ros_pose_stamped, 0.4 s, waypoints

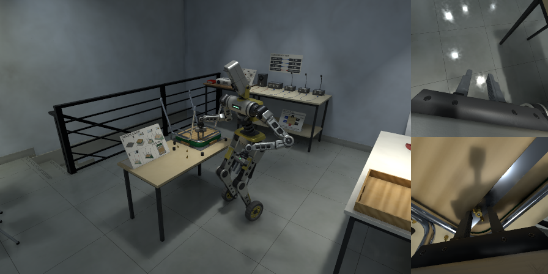R 173 -443 702, 0 0 -100, -93 37 0, 34. L 329 269 720, 52 -7 -85, -14 -99 0, 34. Base. Camera 1457 1482 1720, -52 -75 -40, -82 57 0
right_pose: {position: {x: 0.1735, y: -0.4425, z: 0.7016}, orientation: {x: -0.562, y: 0.827, z: -0.001, w: 0.001}}
right_gripper: {position: 0.0341}
left_pose: {position: {x: 0.3289, y: 0.2687, z: 0.7202}, orientation: {x: 0.959, y: -0.066, z: 0.273, w: 0.019}}
left_gripper: {position: 0.0338}
base: {forward: 0.0000, left: 0.0000, turn_left: 0.000}

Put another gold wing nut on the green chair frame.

right_pose: {position: {x: 0.1738, y: -0.4412, z: 0.7187}, orientation: {x: -0.567, y: 0.824, z: -0.001, w: 0.001}}
left_pose: {position: {x: 0.3290, y: 0.2687, z: 0.7201}, orientation: {x: 0.959, y: -0.066, z: 0.273, w: 0.020}}
base: {forward: 0.0002, left: 0.0000, turn_left: 0.001}
